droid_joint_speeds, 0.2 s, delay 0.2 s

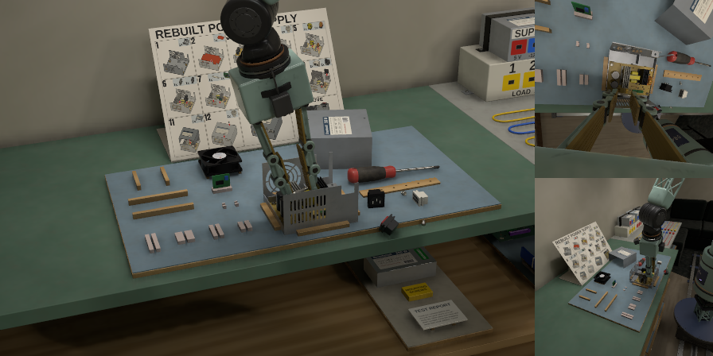R joints -25 29 121 -13 40 64, 566 194 103, -10 -21 -97, -46 -86 23, 31. Torso joints 66. Base. Camera -385 1157 816, 65 -61 -46, -69 -72 -3

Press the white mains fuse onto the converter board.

[0.01, 0.07, 0.05, -0.04, -0.12, 0.04, 0.85, 0.000, 0.000, 0.000, 0.00]
